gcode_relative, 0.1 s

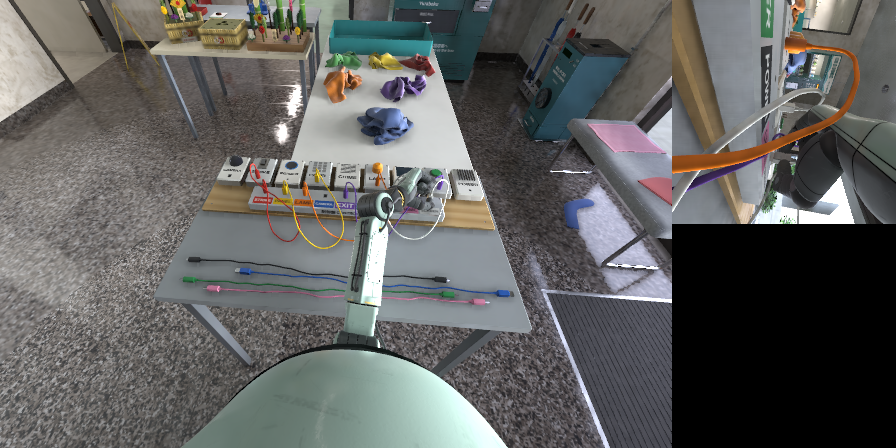R 741 -216 64, 15 -87 -47, 98 8 17, 0, tips 21 41 129, 26 68 132, 8 54 76, -14 51 67. Base. Camera 106 9 678, 63 7 -77, 11 -99 0

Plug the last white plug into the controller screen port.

G91 G1 X-0.5 Y-0.2 Z-4.0 A0.0 B-0.3 C0.0 S0.0
M100 (thumb) 0.4 2.3 -1.5
M100 (index) 0.5 -2.4 -1.9
